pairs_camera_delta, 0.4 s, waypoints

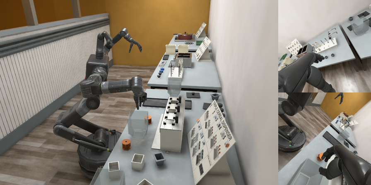R -5 89 1388, 4 91 41, 15 -41 90, 25, tips 15 27 124, 24 67 125, 6 66 125, -10 40 66, -21 39 60. L -41 -430 2211, 4 92 40, -99 7 -7, 96, tips 15 12 123, 21 -106 124, 4 -106 125, -13 -107 122, -28 -104 102. Base. Camera 831, -4 -92 -40

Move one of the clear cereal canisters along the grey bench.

R: position x=+0 y=+6 z=+2 rotation rx=-0.3 ry=-0.1 rz=+0.0 grip=+1 thumb thumb_x=+0 thumb_y=+0 thumb_z=+0 index index_x=+0 index_y=+0 index_z=+0 middle middle_x=+0 middle_y=+0 middle_z=+0 ring ring_x=+0 ring_y=+0 ring_z=+0 little little_x=+0 little_y=+0 little_z=+0 | L: position x=+0 y=+0 z=+0 | base forward=+0 left=+0 turn_left=+0.0
